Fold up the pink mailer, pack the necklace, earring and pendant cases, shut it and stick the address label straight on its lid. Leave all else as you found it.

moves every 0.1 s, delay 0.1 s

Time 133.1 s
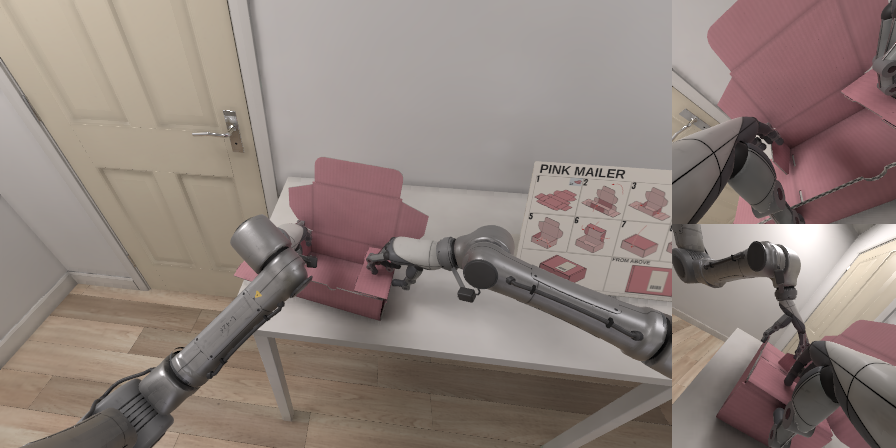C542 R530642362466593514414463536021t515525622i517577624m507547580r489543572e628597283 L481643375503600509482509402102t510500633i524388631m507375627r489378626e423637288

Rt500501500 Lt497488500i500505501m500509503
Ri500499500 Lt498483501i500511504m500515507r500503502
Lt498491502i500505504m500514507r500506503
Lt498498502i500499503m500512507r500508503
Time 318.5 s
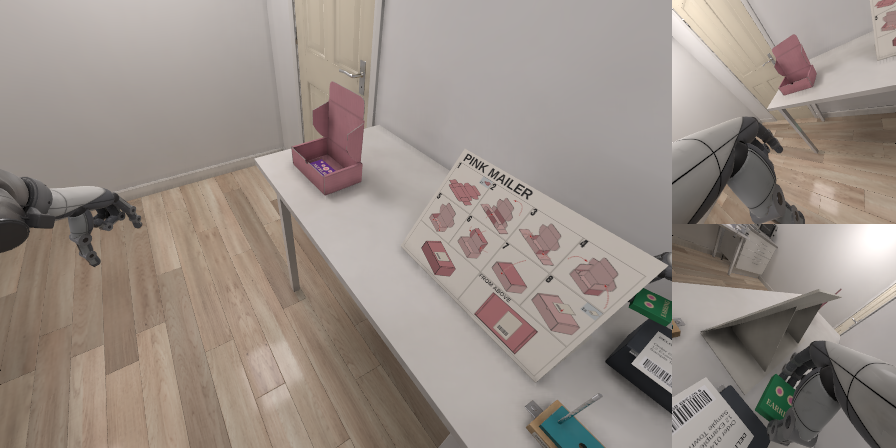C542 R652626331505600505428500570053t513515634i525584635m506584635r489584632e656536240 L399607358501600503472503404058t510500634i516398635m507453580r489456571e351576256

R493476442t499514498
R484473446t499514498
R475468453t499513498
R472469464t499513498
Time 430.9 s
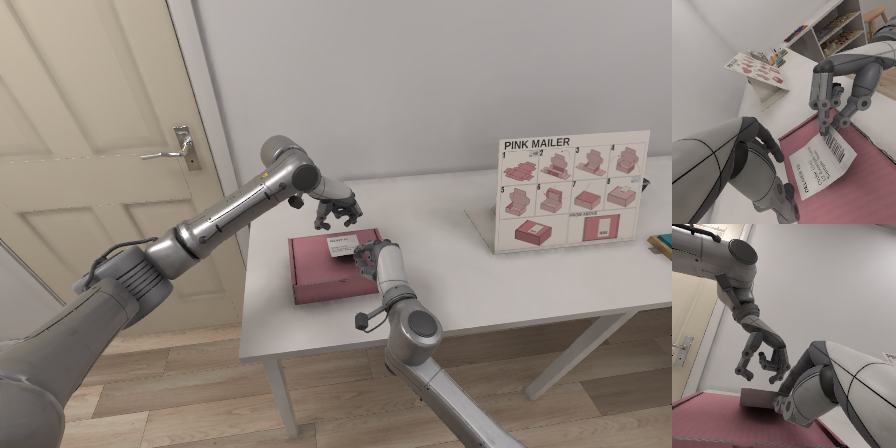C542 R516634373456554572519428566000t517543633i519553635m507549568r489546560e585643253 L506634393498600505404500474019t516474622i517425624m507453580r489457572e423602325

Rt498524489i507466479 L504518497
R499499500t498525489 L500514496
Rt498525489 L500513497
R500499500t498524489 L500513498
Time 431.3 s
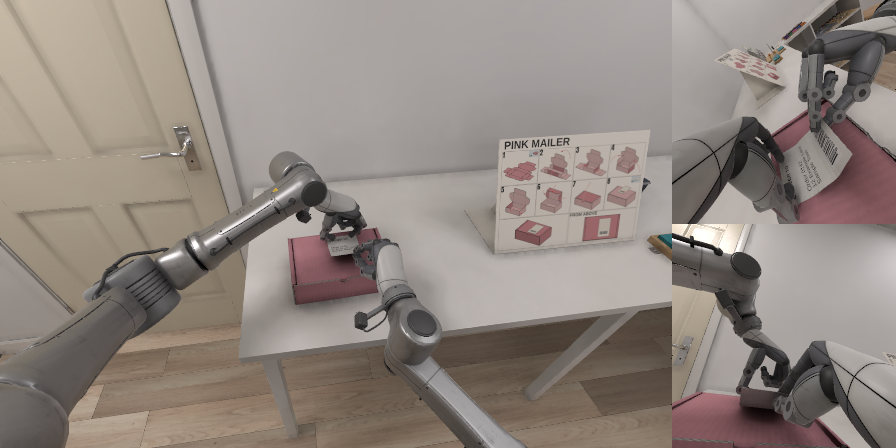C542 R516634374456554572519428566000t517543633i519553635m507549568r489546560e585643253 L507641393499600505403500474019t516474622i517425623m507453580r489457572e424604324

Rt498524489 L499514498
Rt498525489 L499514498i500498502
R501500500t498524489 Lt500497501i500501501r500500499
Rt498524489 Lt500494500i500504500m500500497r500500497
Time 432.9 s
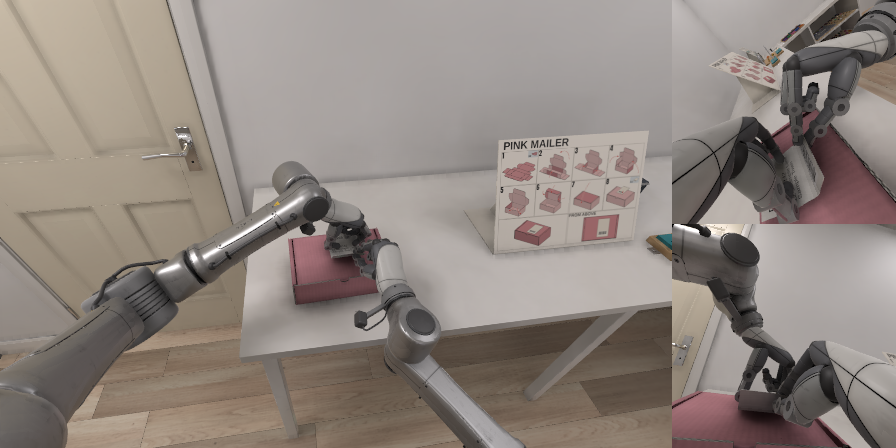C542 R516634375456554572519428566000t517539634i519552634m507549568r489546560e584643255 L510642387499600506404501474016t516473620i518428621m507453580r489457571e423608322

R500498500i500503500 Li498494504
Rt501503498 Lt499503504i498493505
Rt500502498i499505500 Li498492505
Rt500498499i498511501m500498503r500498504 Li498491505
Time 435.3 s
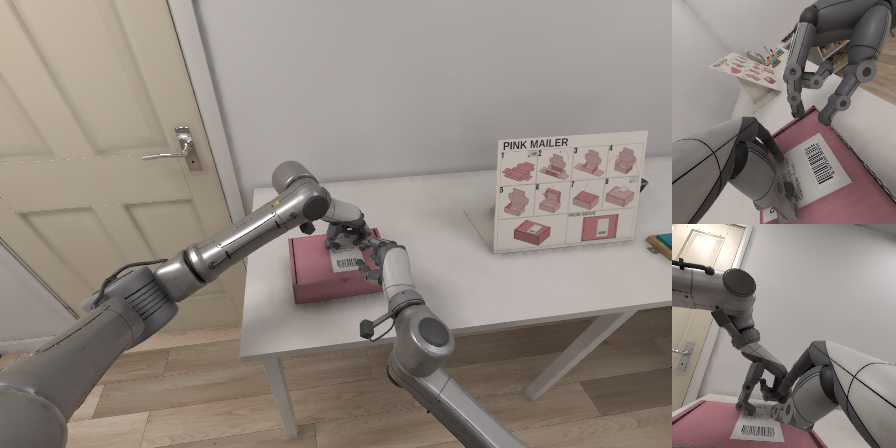C542 R518627366456554572519428566007t516534635i517567636m507547580r489543571e591642252 L510641388500600506403501474017t516472622i517425623m507453580r489457571e423608322

Li497483504
Lt497514503
R500500501
hold
hold
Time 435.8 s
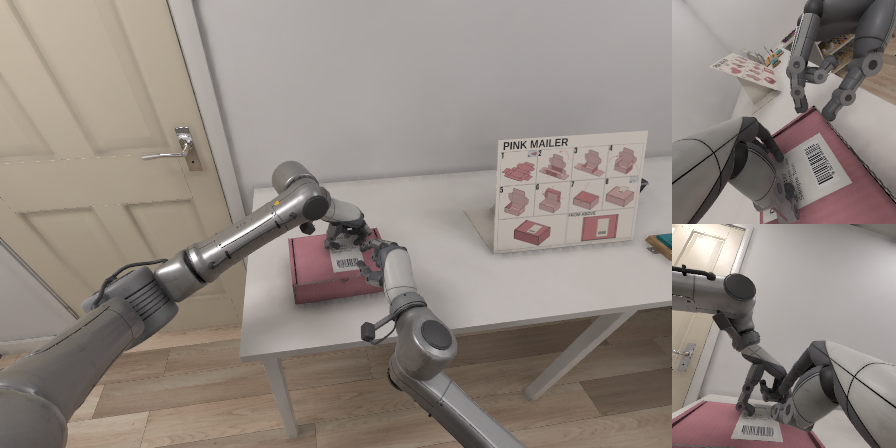C542 R518627365456554572519428566007t516534635i517567636m507547580r489543571e591643251 L510641387500600506403501474019t516474622i517424623m507453580r489457571e423608322

hold
Li497484505
R500501502
Li497485505
hold
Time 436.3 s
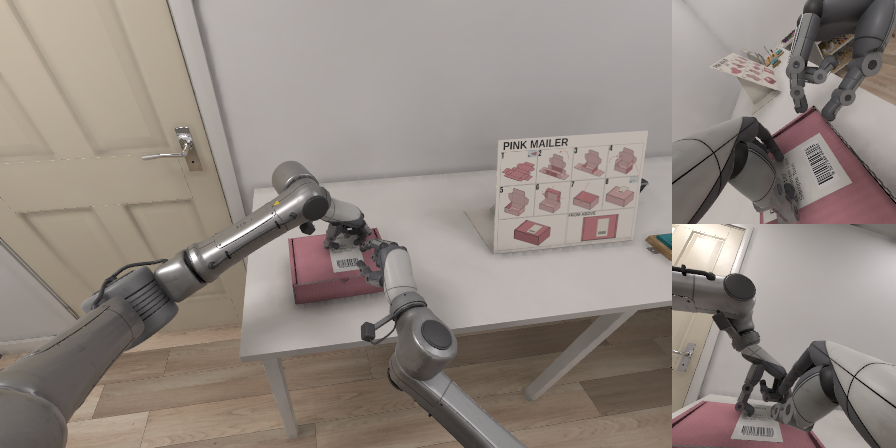C542 R518627366456554572519428566007t516534635i517567636m507547580r489543571e591642251 L510641388500600506403501474021t515475622i517423624m507453580r489457571e423608322

Lt498511503
hold
L498516499t498510503i497486505
R509498498 L498509499
R521495493 L498499499
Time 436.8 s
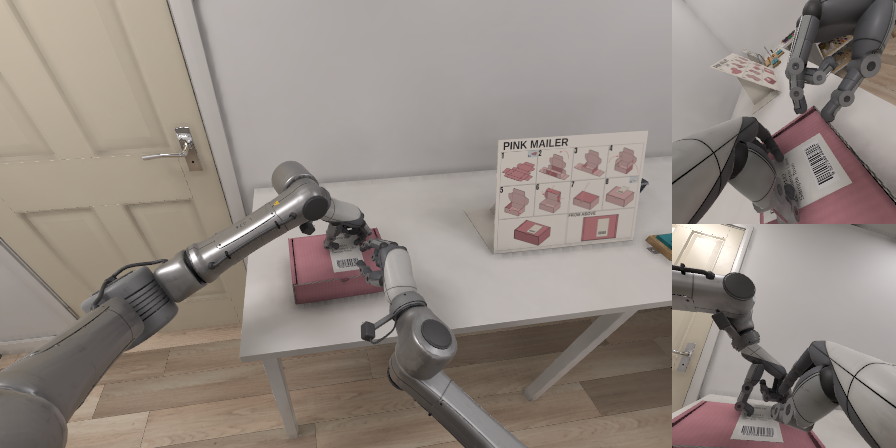C542 R518627365456554572519428566007t516534635i517567636m507547580r489543571e591642251 L510641387500600506403501474022t515476623i517423624m507453580r489457571e423608322

R536490491e534489489 L500495490t499507502
R550484491e546482488 L503495476t501498499i499492501
R557480495e548477490 L503500475t502491498i501503499
R557479502e544474494 L501506486t502491497i502512496
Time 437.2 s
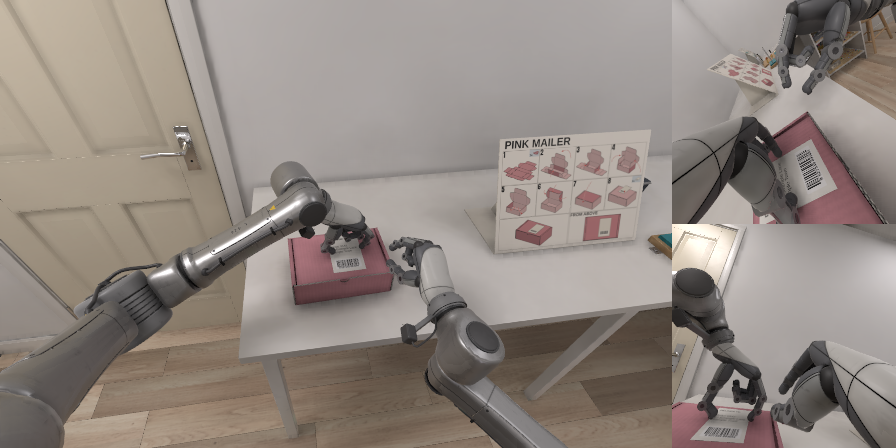C542 R536622361456554571519428567007t516534635i517567636m507547580r489543571e605638245 L510639380499600505403500474034t514482625i515411628m507453580r489457571e420609319

R549482507 L499512496t501494498i502512496
R536487508 L499515500i502511497
R520493505 L497514500t500499500i501508498
R506497502 Lt500498501
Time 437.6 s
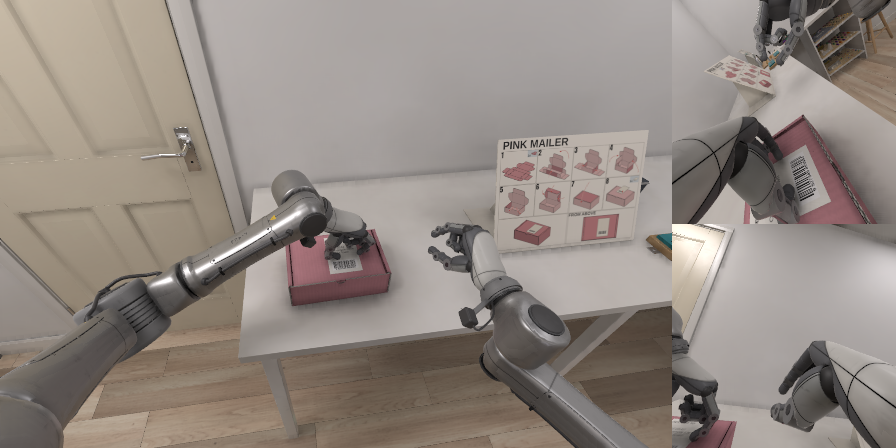C542 R555615364456554571519428567007t516534635i517567636m507547580r489543571e621628243 L510642379500600506404501474023t515476621i517420623m507453580r489457571e419611318

L496506499i501508500
L496498499t500497501i501509500
R499500500 L498493490i501510500
L502491478i501506500
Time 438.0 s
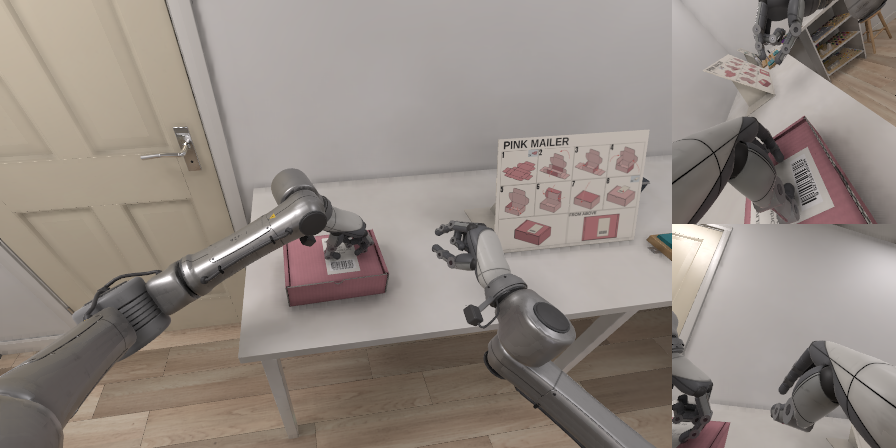C542 R556615364456554571519428567007t516534635i517567636m507547580r489543571e622627242 L510641378499600505404500474018t516474622i518427623m507453580r489457571e419611318

L503497478t500501500i500498501
L501506488t500501500i500496501
L500512496i499496500
L500514500i499498500
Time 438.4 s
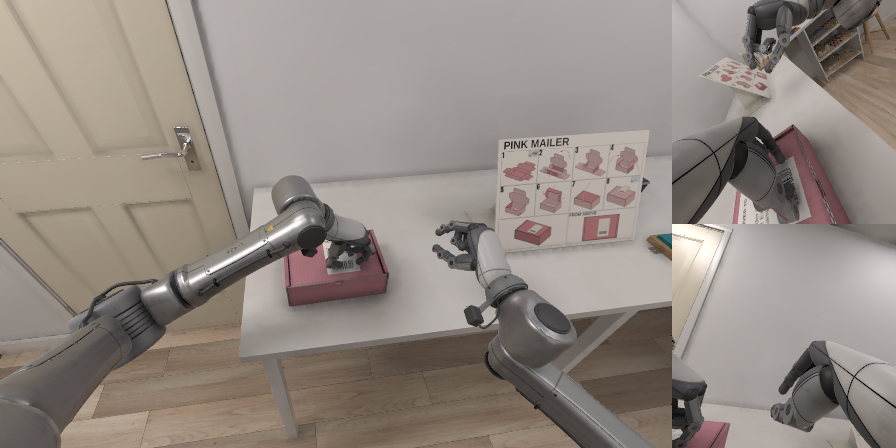C542 R556615364456554572519428566007t516534635i517567636m507547580r489543571e622627243 L511641371499600505404500474018t516474622i518426624m507453580r489457571e418613316

L499512500i499498501
Li499497502
Li499496502
Lt500499502i499496503
Li499495503
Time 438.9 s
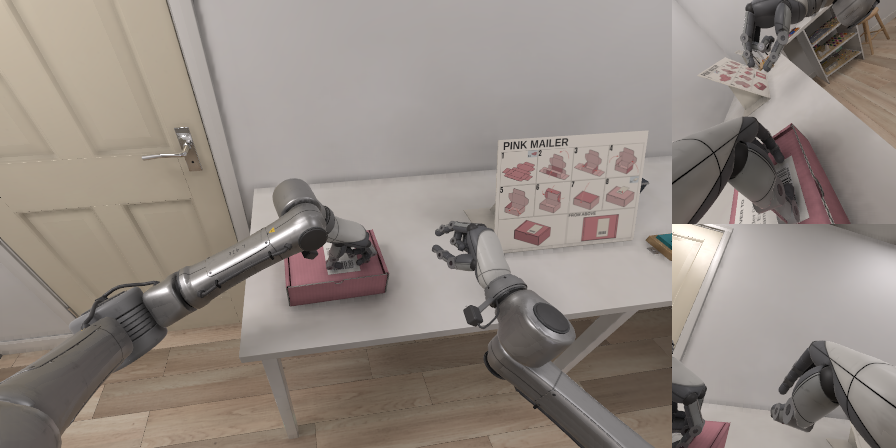C542 R556615365456554572519428566007t516534635i517567636m507547580r489543571e622627243 L511642372499600506403500474019t516475621i518427621m507453580r489457571e418614316

Li499495504
Lt500499503i499494504
L499501500
L498489499t500500503i498492504
L485478495500496499500t499505502i498488503
L466471487500490498500t499508500i499492500
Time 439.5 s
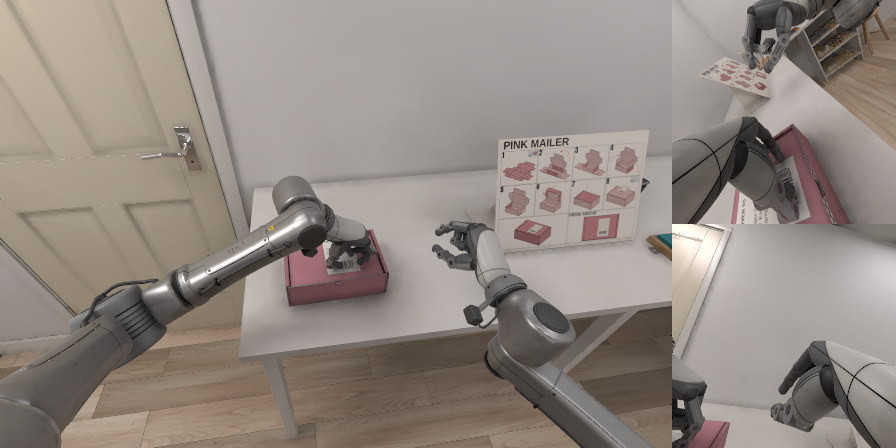C542 R556615365456554572519428567007t516534635i517567636m507547580r489543571e622627243 L511640371498600505404500474020t516474624i517422625m507453580r489457571e418613316

L452472481500487497500t498511503i500493502e463503478
L446475479500485497500t497515506i500494506
L445477480500484497500t498510505
L446478481500484497500t498507503
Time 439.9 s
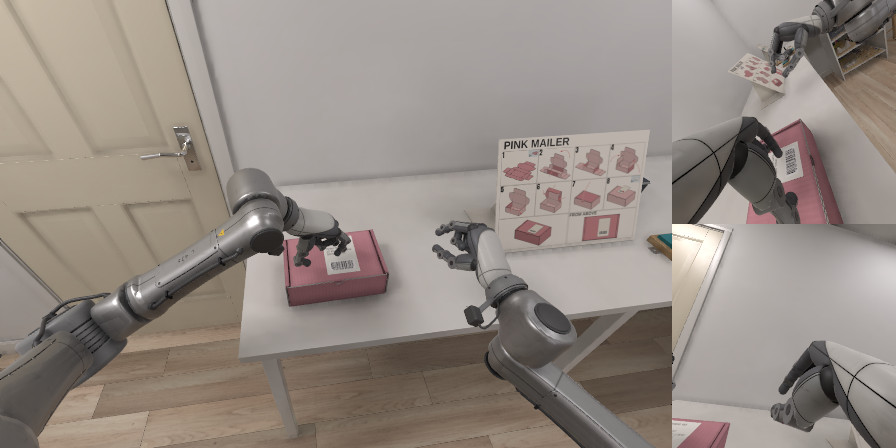C542 R556615364456554572519428566007t516534635i517567636m507547580r489543571e622627242 L490628364502600506411505454041t513488629i516410630m507453580r489457571e398613304

L445479481499485498500t500501501
L445479480499485498500
L454481482499487498500t500498500e470494470
L465485487499490498500
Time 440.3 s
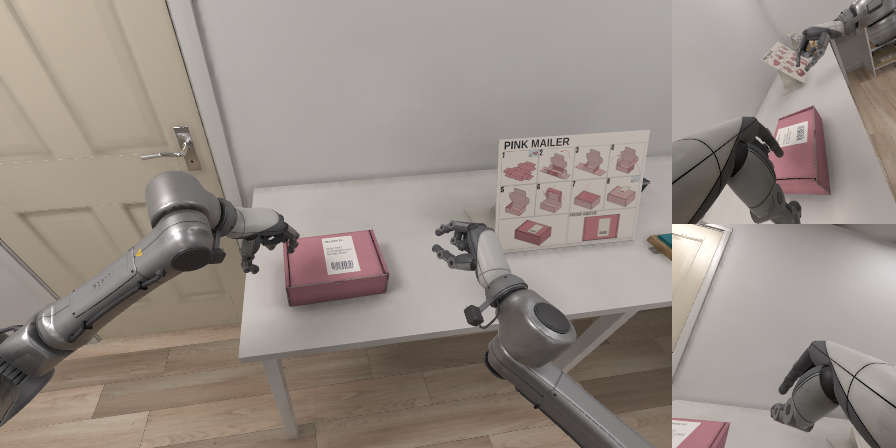C542 R556615364456554572519428566007t516534635i517567636m507547580r489543571e622627242 L469619357505600506423508437044t512491631i516409632m507453580r489457571e383611292

L480491493499494499500
L493497497
hold
L500499499500500501500
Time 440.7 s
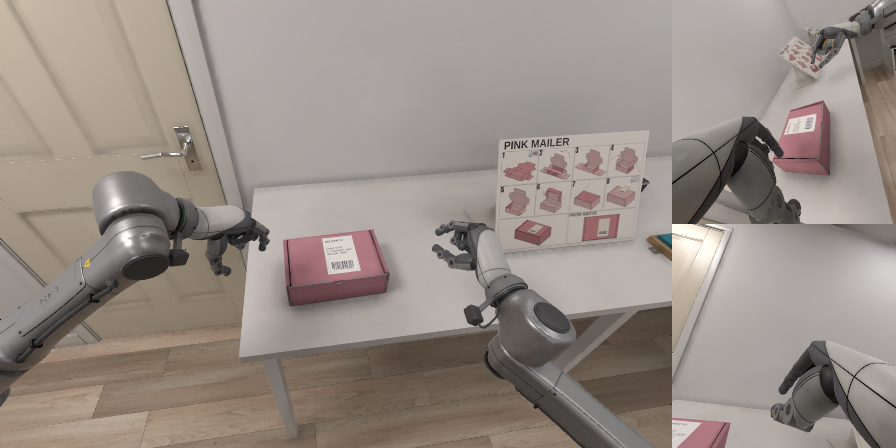C542 R556615364456554572519428566007t516534635i517567636m507547580r489543571e622627243 L459615353507600506430509429042t512489630i516409632m507453580r489457571e378609285

L500499499
hold
hold
hold
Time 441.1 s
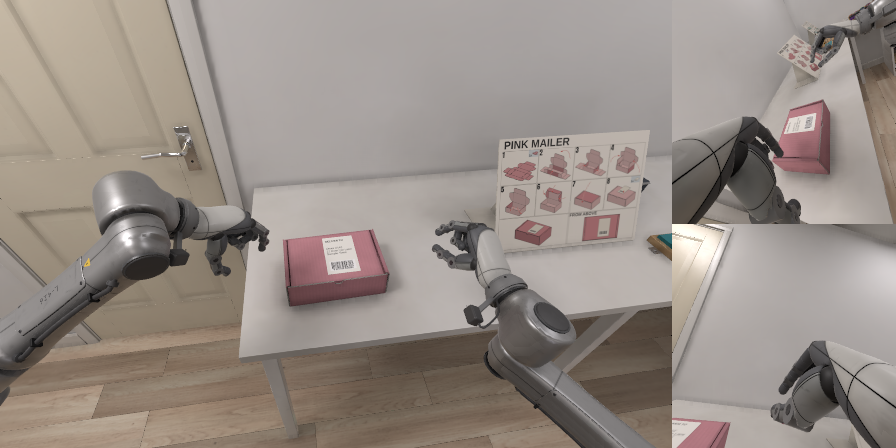C542 R556615364456554572519428566007t516534635i517567636m507547580r489543571e622627243 L459615353506600506430508429042t512489630i516409632m507453580r489457571e377609285

hold
hold
hold
hold
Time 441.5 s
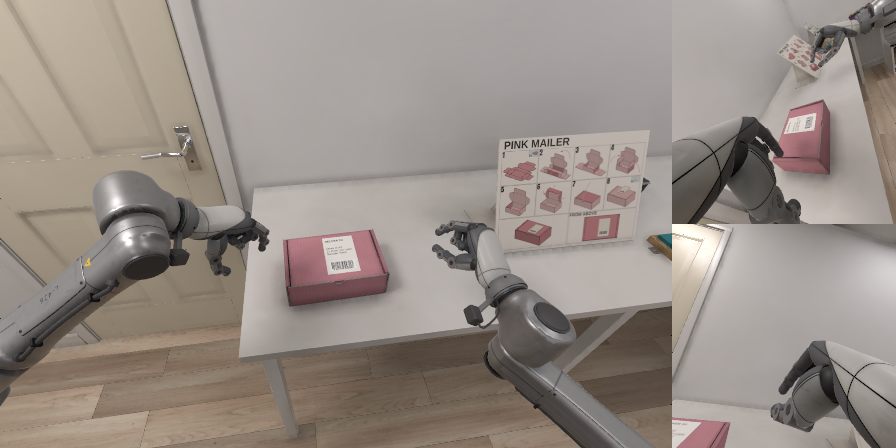C542 R556615364456554572519428566007t516534635i517567636m507547580r489543571e622627243 L459615353506600506430508429042t512489630i516409632m507453580r489457571e377609285

hold
hold
hold
hold
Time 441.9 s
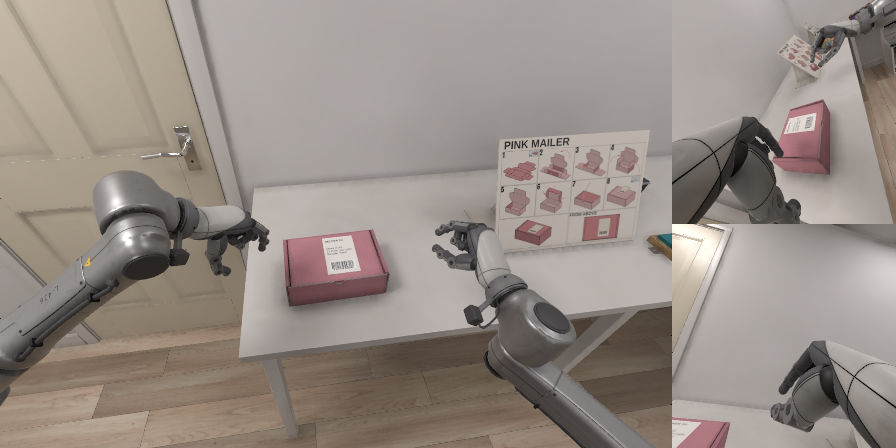C542 R556615364456554572519428566007t516534635i517567636m507547580r489543571e622627243 L459615353506600506430508429042t512489630i516409632m507453580r489457571e377609285

done
